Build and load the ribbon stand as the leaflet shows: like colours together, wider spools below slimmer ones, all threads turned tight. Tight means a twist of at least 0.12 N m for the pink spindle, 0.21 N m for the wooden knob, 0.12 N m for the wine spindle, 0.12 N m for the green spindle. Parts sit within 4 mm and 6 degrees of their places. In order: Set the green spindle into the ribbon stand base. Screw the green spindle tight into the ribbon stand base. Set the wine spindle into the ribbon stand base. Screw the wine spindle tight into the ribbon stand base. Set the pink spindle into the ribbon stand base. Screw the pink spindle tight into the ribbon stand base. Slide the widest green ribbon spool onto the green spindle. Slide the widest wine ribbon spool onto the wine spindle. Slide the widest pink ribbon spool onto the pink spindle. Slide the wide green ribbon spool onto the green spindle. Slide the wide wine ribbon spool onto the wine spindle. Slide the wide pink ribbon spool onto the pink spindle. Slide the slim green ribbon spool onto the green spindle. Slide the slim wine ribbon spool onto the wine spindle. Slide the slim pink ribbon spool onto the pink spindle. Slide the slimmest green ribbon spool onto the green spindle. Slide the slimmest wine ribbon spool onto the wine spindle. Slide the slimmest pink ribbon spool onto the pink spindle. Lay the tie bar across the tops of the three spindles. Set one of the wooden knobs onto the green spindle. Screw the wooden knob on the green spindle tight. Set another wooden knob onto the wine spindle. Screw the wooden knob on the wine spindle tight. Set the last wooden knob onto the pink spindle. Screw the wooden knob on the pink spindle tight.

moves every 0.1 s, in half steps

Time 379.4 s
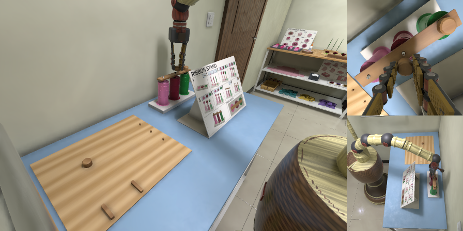C534 R508566470500600500595500530028e562468383

hold
hold
R499496494
R498496492
R498496492
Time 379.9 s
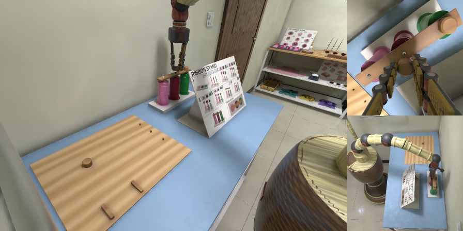C534 R507566470500600500595500530028e562468383

hold
hold
R501496497
R498500505
R495506512
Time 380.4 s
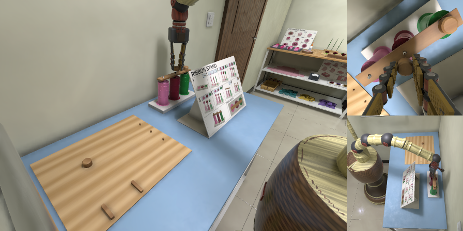C534 R507566470500600500595500530028e561469384

R493510517
R493512517
R497508511
R500508500
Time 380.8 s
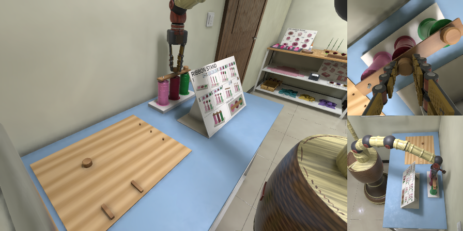C534 R505569474500600500595500530028e560474387

R500506496
R502506495
hold
R501500497
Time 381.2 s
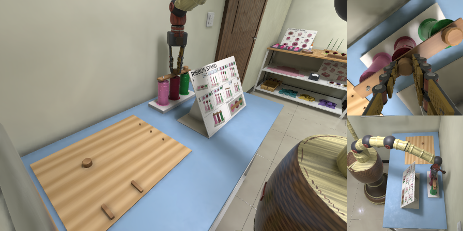C534 R506571474500600500595500530028e560474387

hold
hold
R501498497500548500500
R501498497500598500500
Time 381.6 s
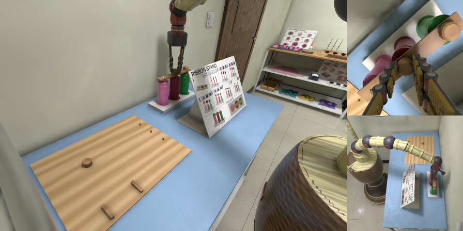C534 R506571474500600500600500509028e560475387

R501498497500626500500
R501498497500628500500
R501498497500628500500
R503498496500626500500
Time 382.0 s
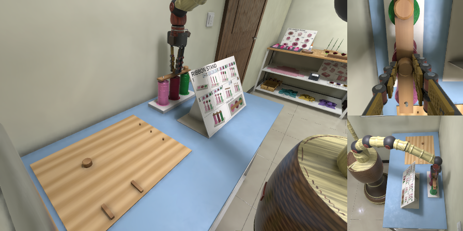C534 R506571474500600500569500428028e560475387

R503498496500626500500
R503498496500628500500
R503498496500628500500
R502498495500626500500
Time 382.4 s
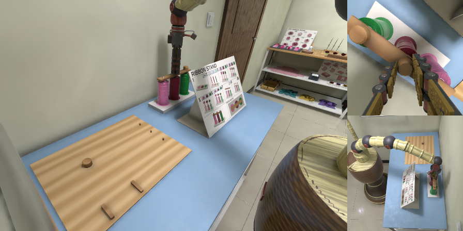C534 R506571474500600500487500401028e560474387

R502498495500626500500
R502498495500626500500
R502498495500626500500
R500498496500626500500
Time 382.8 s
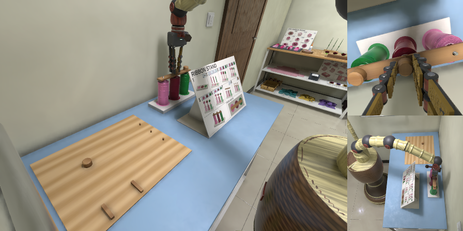C534 R506571474500600501415500448028e560474387

R500498496498626501500
R500498496500628500500
R500498496500628500500
R500498496500626500500
